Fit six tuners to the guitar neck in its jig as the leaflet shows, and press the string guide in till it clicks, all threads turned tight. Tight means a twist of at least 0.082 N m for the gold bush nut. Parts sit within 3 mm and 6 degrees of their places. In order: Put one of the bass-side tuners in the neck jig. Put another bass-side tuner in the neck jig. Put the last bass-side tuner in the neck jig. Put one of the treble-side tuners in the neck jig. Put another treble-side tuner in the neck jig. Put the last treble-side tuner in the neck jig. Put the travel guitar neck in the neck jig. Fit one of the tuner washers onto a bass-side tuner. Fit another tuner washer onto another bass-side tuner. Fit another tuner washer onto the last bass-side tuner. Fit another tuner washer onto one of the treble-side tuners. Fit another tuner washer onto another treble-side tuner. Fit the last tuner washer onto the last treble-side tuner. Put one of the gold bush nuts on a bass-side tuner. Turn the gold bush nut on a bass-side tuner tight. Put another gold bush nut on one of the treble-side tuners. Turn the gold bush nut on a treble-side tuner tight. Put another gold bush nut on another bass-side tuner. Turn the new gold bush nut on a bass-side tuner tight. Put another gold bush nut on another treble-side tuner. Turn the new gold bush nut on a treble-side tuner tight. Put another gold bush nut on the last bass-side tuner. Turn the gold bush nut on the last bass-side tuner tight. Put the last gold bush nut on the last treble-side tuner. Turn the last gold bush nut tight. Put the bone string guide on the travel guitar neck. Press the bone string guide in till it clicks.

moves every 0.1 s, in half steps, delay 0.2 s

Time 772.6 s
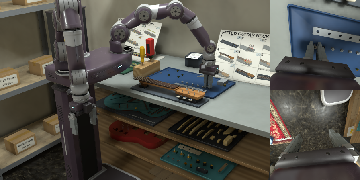C523 R440677559500600500563500578094e433552578 L594691690499600500424499565015e549581694

L498506501
L498506501
L498504501
hold
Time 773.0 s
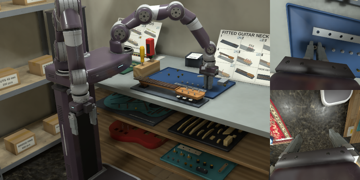C523 R440677559500600500563500578094e433552578 L594693690499600500424499565015e549582694

L498500501500500500495
hold
L497494499
L492470495500496500500
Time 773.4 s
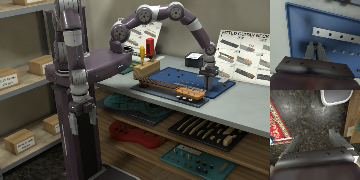C523 R440677559500600500563500578094e433552578 L594693690499600500424499565014e549583694

L487442487500488500500
L470422469500470500500
L452416447500450500500
L436432428500434500500
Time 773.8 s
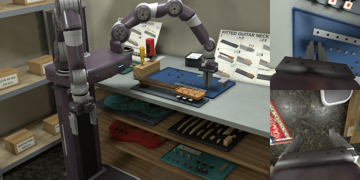C523 R440677559500600500563500578094e433552578 L591683686500600500417500556014e545573692

L428460417499424503500
L426482414499420503500
L431494423498426501500
L446504441498444501500
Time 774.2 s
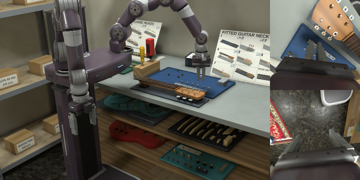C523 R440677559500600500563500578094e433552578 L577673670500600501400500506014e535561682

L463512461498464501500
L482522481498480501500
L493524492
L497516499
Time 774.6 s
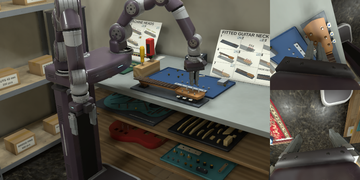C523 R440677558500600500563500578094e433552578 L568676660499600501403499476014e532561676

hold
hold
hold
hold
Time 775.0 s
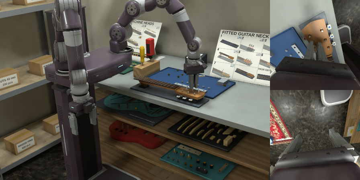C523 R440677559500600500563500578094e433552578 L568678660499600500403499476014e533563676

hold
hold
L499500503
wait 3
L500506500
L501514497
L499514498499498498500
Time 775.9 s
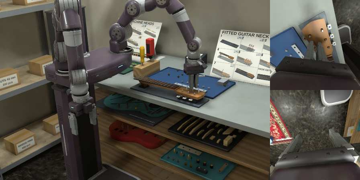C523 R440677559500600500563500578094e433552578 L568679660499600500403499476014e533563676

L498512501
L499512503
L498510501
L498506501
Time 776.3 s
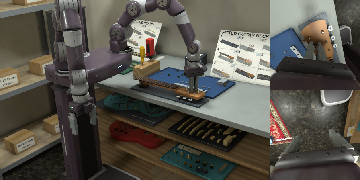C523 R440677559500600500563500578094e433552578 L569682660500600500403500475014e535566675

hold
hold
L500498500500500500510
L500498500500500500507
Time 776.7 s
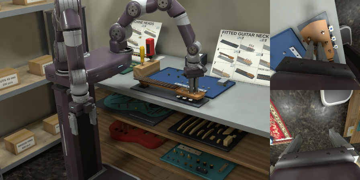C523 R440677559500600500563500578094e433552578 L568683660500600500403500475014e535566675

hold
hold
L499488503
L499472503
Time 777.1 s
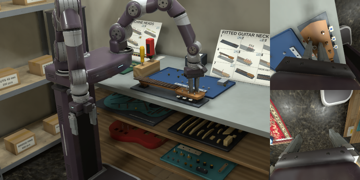C523 R440677559500600500563500578094e433552578 L569683660500600500403500475021e535566675

L498464501
L497466502
L497476502
hold
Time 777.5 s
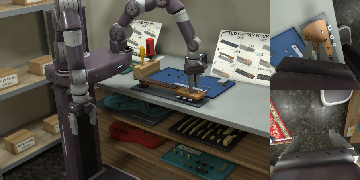C523 R440677559500600500563500578094e433552578 L568677660500600500403500475021e532562676

hold
hold
L501478502500500500497
L499458503500500500497
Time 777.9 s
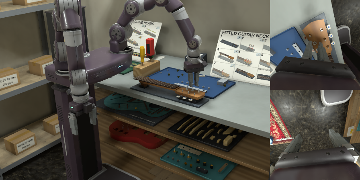C523 R440677559500600500563500578094e433552578 L568676660500600500403500475021e532561676

L498456501
L498466501
L498482501
hold
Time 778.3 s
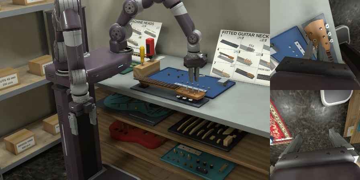C523 R439677559500600500563500578094e433552578 L569667660500600500403500475018e528556678

hold
hold
B501500500
B509501500
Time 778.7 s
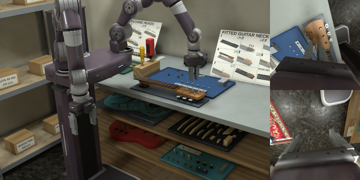C523 R440677559500600500563500578094e433552578 L569667660500600500403500475018e528556678

B523502500
B537502501
B544503501
B543503501
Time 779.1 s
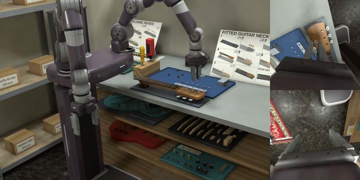C523 R446677554501600499563500578094e440552573 L575666656500600500403500475018e535556673

B535503500
B521502500
hold
hold
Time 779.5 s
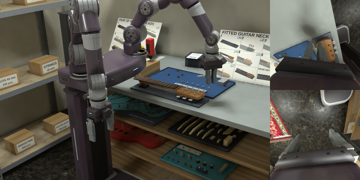C523 R460677544500600500563500578094e452552564 L589668646499600500403499475018e547555664

hold
hold
hold
hold
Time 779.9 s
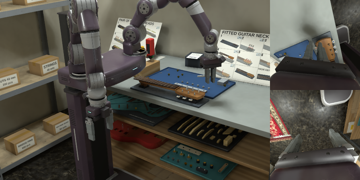C523 R459677545500600500563500578094e453552564 L588667647500600500403500475018e547556664

hold
hold
hold
hold
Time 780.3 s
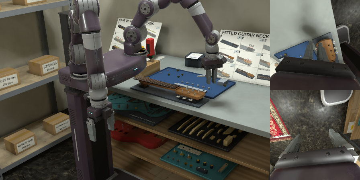C523 R459677545500600500563500578094e453552564 L588667647500600500403500475018e548556664

L518500526500492500500
L535500556500484500500
L554500582500478500500
L567502600500472500500
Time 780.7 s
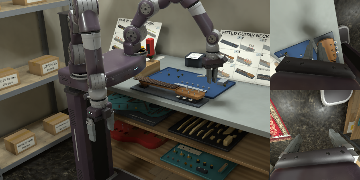C523 R459677545500600500563500578094e453552564 L592667652499600500405499469018e550556668

L570502610502470499500
L571504611502468499500
L572508609501468497500
L569518603501470497500
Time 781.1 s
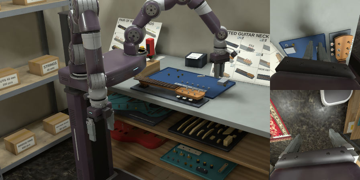C523 R459677545500600500563500578094e453552564 L607668674499600499414499449018e558562680

L563536598502472499500
L559552591502476499500
L549560578503478498500
L541558564502482496500
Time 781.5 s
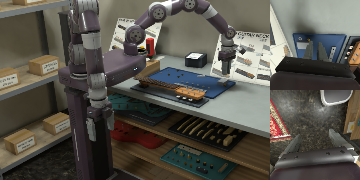C523 R459677545500600500563500578094e453552564 L621676694499600499426498433018e567576692

L530544547501486497500
L518528531501490497500
L509512515
hold
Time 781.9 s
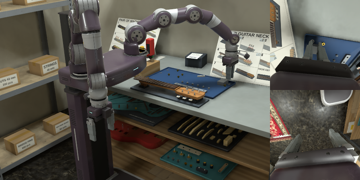C523 R460677545500600500563500578094e453552564 L629686705499600499434499425018e571590698

hold
L497498499
L497502499
L498516501
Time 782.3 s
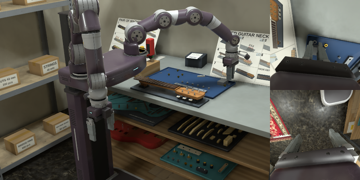C523 R459677545500600500563500578094e453552564 L629686706500600500434500425018e572590698

L498530501
L497532499
L497524499500500500500
L497516499
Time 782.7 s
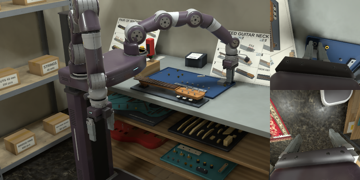C523 R460677545500600500563500578094e453552564 L629692706500600500434500425018e572595698

L498510501
L498506501
hold
L497500499500500500497
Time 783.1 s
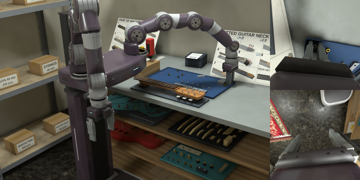C523 R459677545500600500563500578094e453552564 L629695706500600500434500425018e573597698

L497500499500500500496
L500500500
L500500500500500500497
hold
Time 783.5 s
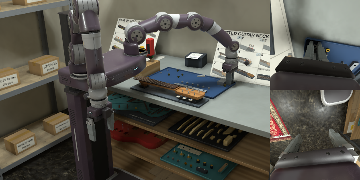C523 R459677545500600500563500578094e453552564 L629695706499600500434499425015e573598698

L498500501500500500496
L498500501500500500509
L497500499
L499500498
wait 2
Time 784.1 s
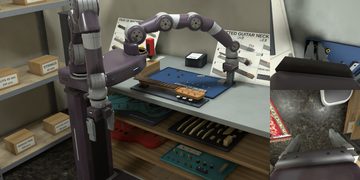C523 R459677545500600500563500578094e453552564 L629695705499600500434499425014e573598698

hold
L497500499500500500510
L497500499500500500504
L497502499
L497502499499500498497
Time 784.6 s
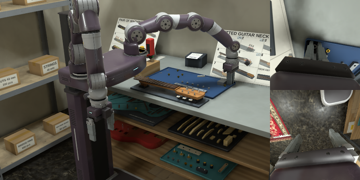C523 R459677545500600500563500578094e453552564 L629695705499600500434499425025e573598698

hold
L497502499500500500497
hold
hold
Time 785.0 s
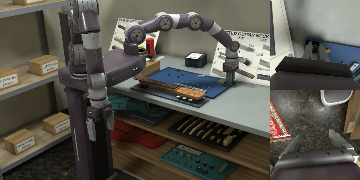C523 R459677545500600500563500578094e453552564 L629695705500600499434499425022e573598698

hold
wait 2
L498502501500500500497
L497502502
L497502502500500500497
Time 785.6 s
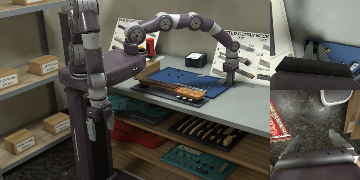C523 R459677545500600500563500578094e453552564 L629695705499600500434499425016e573598698

hold
hold
hold
L497502502
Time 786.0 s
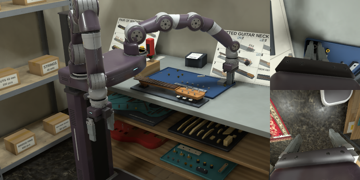C523 R459677545500600500563500578094e453552564 L629695705499600500434499425014e573598698

hold
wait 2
L498502501500500500504
hold
hold
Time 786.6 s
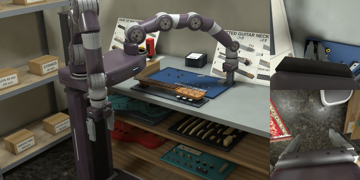C523 R459677545500600500563500578094e453552564 L629695706499600500434499425014e573598698

hold
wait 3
L497504499500500500496
hold
hold
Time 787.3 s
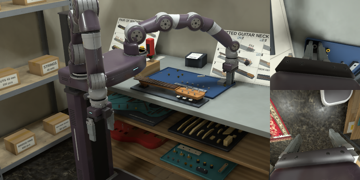C523 R459677545500600500563500578094e453552564 L629695706499600500434499425017e573598698

L500504500
hold
L500508500499500498500
L497514499497500499500
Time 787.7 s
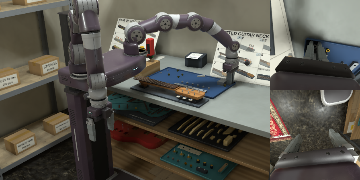C523 R459677545500600500563500578094e453552564 L629695705499600500434499425015e573598698

L496514500498500501500
L496514500502500503500
L498514501503500501500
hold
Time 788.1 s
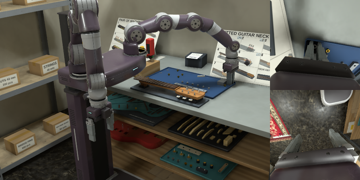C523 R459677545500600500563500578094e453552564 L629695705499600500434499425015e573599698

L496514500501500497500
hold
L496510500498500501500
L497506502
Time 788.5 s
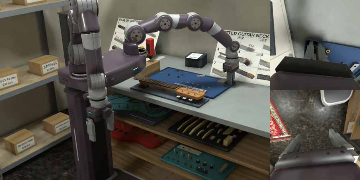C523 R459677545500600500563500578094e453552564 L629695705501600500434501425015e573598697

L499500503
L498496501
L498490501
L498482501
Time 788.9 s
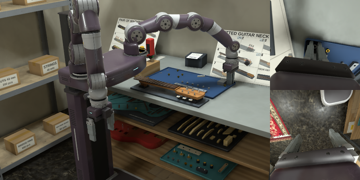C523 R460677545500600500563500578094e453552564 L629695705499600500434499425015e573598698

L498478501
L497480499
hold
L500494500
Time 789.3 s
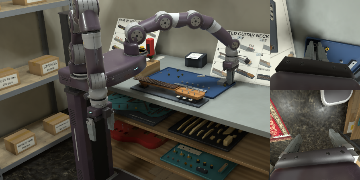C523 R459677545500600500563500578094e453552564 L629691705500600500434500425014e572594698

hold
hold
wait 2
L495498499
hold
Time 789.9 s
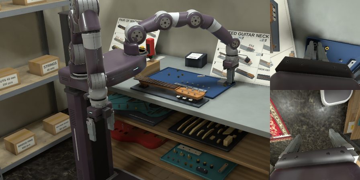C523 R460677545500600500563500578094e453552564 L629691705500600500434500425014e572594698

L497496499
hold
hold
hold
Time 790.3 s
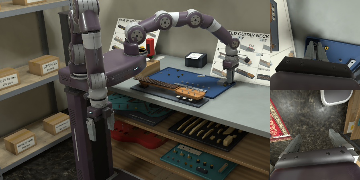C523 R460677545500600500563500578094e453552564 L629691705500600500434500425014e572594698

L497498499500500500505
hold
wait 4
L497508502
L497518502
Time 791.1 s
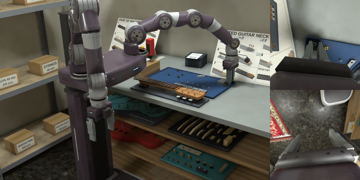C523 R460677545500600500563500578094e453552564 L629691705500600500434499425019e572594698

L497520502
L498514501
L498508501
hold
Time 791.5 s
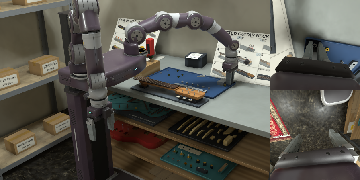C523 R460677545500600500563500578094e453552564 L629694705500600500434499425019e573597698

hold
hold
L497502499500500500497
hold
L500502500500502500497
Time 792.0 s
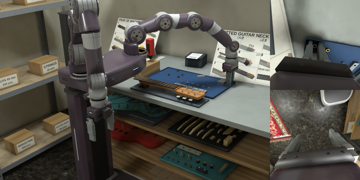C523 R459677545500600500563500578094e453552564 L629695705499600500434499425019e573597698

hold
L498502501500500500497
L497502499
hold
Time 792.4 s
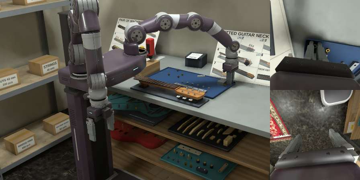C523 R459677545500600500563500578094e453552564 L629695705499600500434499425014e573598698

L499502498500500500509
hold
hold
hold
hold
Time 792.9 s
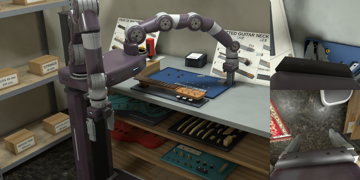C523 R459677545500600500563500578094e453552564 L629695705499600500434499425014e573598698

hold
L497502499500500500510
L497502499500500500504
L496502500500500500497
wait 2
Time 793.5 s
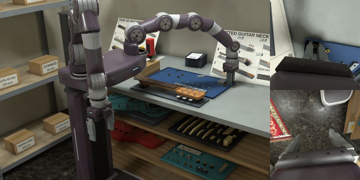C523 R459677545500600500563500578094e453552564 L629695705499600500434499425022e573598698

L497502499500500500497
hold
hold
hold
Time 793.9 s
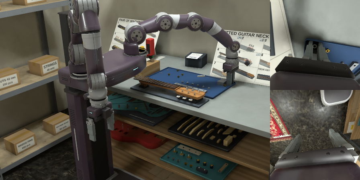C523 R459677545500600500563500578094e453552564 L629695705499600500434499425018e573598698

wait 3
L498504501500500500496
L497504502
hold
hold
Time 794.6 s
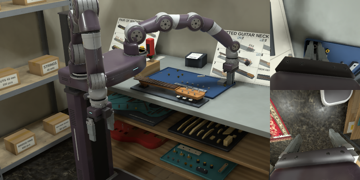C523 R459677545500600500563500578094e453552564 L629695705499600500434499425015e573598698

L495504503
L495508503499500498500
L497512502
L496514500497500499500
L496514500497500502500
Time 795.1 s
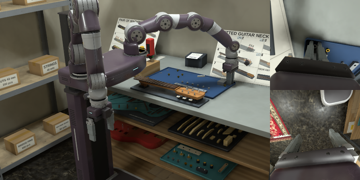C523 R459677545500600500563500578094e453552564 L629695705500600499434500425015e573598698

L496514500499500503500
L498514501502500503500
L497514499502500503500
L496514500501500502500
